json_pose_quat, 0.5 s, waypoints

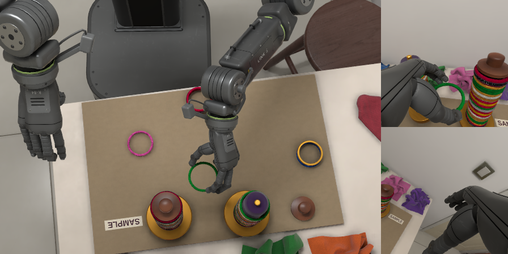R 563 -81 469, 0 0 -100, 100 0 0, 81, tips 13 -10 103, 18 89 104, 3 90 105, -11 90 102, -24 88 86. L 603 159 204, 39 -49 -78, -83 -56 -6, 56, tips 13 -6 104, 20 -72 106, 5 -77 106, -8 -34 50, -18 -34 45. Camera 802 122 1370, -25 1 -97, 2 100 1
{"right": {"position": [0.563, -0.081, 0.469], "rotation": [0.000, -0.707, -0.707, 0.001], "gripper": 0.081, "thumb": [0.013, -0.010, 0.103], "index": [0.018, 0.089, 0.104], "middle": [0.003, 0.090, 0.105], "ring": [-0.011, 0.090, 0.102], "little": [-0.024, 0.088, 0.086]}, "left": {"position": [0.603, 0.159, 0.204], "rotation": [0.129, 0.827, -0.451, 0.308], "gripper": 0.056, "thumb": [0.013, -0.006, 0.104], "index": [0.020, -0.072, 0.106], "middle": [0.005, -0.077, 0.106], "ring": [-0.008, -0.034, 0.050], "little": [-0.018, -0.034, 0.045]}}

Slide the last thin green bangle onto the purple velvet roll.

{"right": {"position": [0.563, -0.080, 0.468]}, "left": {"position": [0.654, 0.246, 0.259], "rotation": [0.126, 0.833, -0.441, 0.310], "gripper": 0.041, "thumb": [0.013, -0.012, 0.104], "middle": [0.005, -0.071, 0.105], "ring": [-0.008, -0.035, 0.050], "little": [-0.017, -0.034, 0.045]}}
